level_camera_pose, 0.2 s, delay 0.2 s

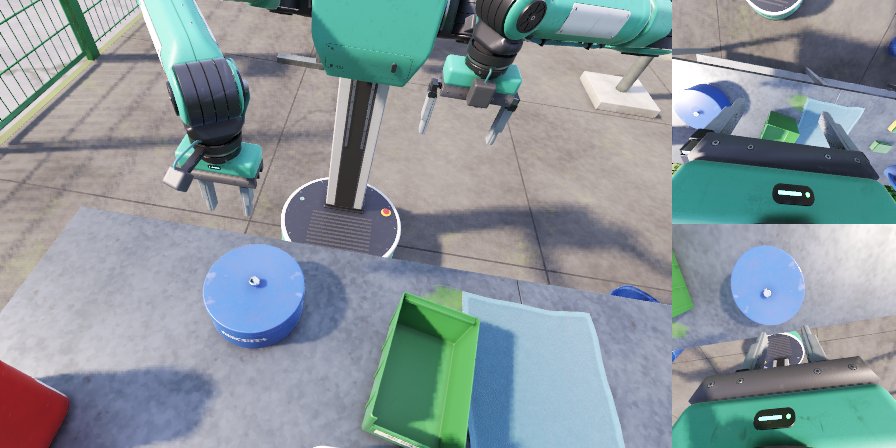R -132 476 406, 0 100 0, -99 0 14, 49. L 252 389 534, 0 100 0, 99 0 -14, 110. Camera 755, 7 78 62, 100 -9 0
R467619351500600500401500514049 L563597384500600500599500486110

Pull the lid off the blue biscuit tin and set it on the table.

R473641342500600500401500513046
